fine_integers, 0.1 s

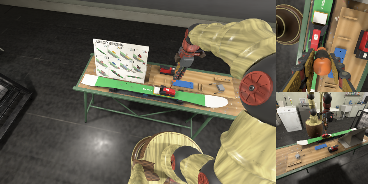R 507 24 264, -1 0 -100, 98 19 -1, 31. Base. Camera 39 201 873, 46 6 -89, 14 -99 0
50694,2352,26418,-19900,-24234,62,3113,0,0,0

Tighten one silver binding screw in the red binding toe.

50649,2239,26462,-19905,-24238,61,2179,-14,20,0
